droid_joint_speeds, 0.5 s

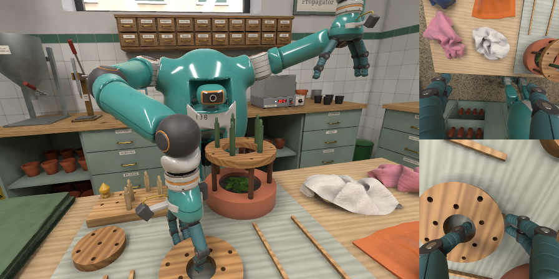R joints 87 34 -85 56 -87 74 19, 585 -146 837, 0 0 -100, -94 -35 0, 59, tips 0 -39 145, 12 37 147, -12 37 147. L joints 98 92 -60 110 -66 106 -45, 370 337 1157, 0 0 -100, 0 -100 0, 126, tips 0 75 145, 12 -74 147, -12 -74 147. Torso joints 481. Base. Camera 899 -151 1160, -94 17 -30, 19 98 -4

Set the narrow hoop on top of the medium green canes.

[0.00, -0.01, 0.00, -0.01, 0.00, 0.00, -0.01, 0.62, 0.000, 0.013, 0.000, 0.000, -0.013, 0.000, 0.000, -0.013, 0.000, 0.00, 0.00, 0.00, 0.00, 0.00, 0.00, 0.00, 0.00, 0.000, 0.000, 0.000, 0.000, 0.000, 0.000, 0.000, 0.000, 0.000, 0.000, 0.000, 0.000, 0.000]
